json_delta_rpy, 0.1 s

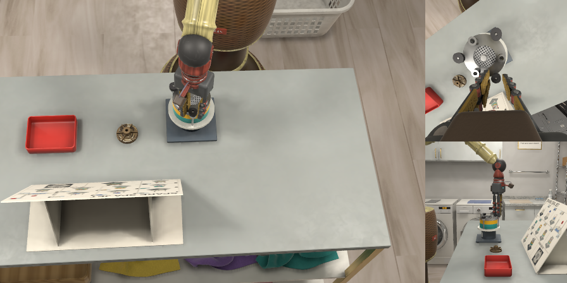R 635 -19 168, 0 0 -100, 26 96 0, 32. Base. Camera 1419 79 1522, -46 -2 -89, -14 99 5

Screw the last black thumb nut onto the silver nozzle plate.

{"arm": {"position": {"x": -0.2, "y": 0.4, "z": -0.1}, "rotation": {"roll": -0.1, "pitch": 0.1, "yaw": -0.4}, "grip": 0.11}}
